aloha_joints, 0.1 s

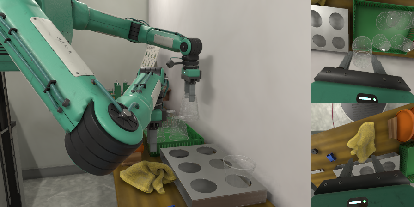R joints 40 30 -71 116 47 -98 73, 417 -78 141, 1 1 -100, -4 100 1, 55. L joints 78 39 -94 96 79 -79 60, 603 193 232, 1 0 -100, -5 100 0, 58. Torso joints 818. Base. Camera 347 -817 452, 11 97 -23, 99 -11 0
[1.365, 0.688, -1.634, 1.670, 1.383, -1.387, 1.053, 0.53, 0.694, 0.518, -1.239, 2.022, 0.820, -1.715, 1.272, 0.50, 0.818, 0.000, 0.000, 0.000]

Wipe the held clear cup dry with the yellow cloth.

[1.365, 0.688, -1.634, 1.670, 1.383, -1.387, 1.053, 0.51, 0.679, 0.519, -1.250, 2.000, 0.801, -1.690, 1.260, 0.48, 0.818, 0.000, 0.000, 0.000]
